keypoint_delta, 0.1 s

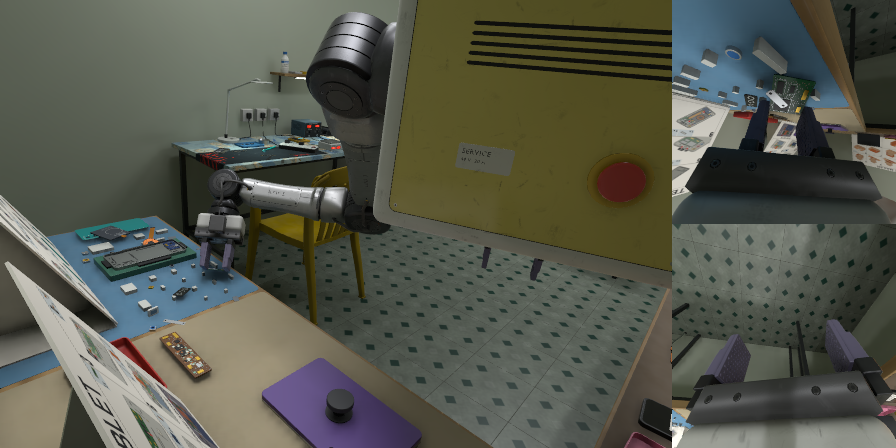R 434 401 843, 0 100 0, 92 0 -40, 94. L -220 421 786, 1 75 -66, 100 0 1, 35. Base. Camera 1310, 3 37 93, 100 -9 0

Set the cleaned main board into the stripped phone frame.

R500500500 L500508517496477476505476476 B500500500
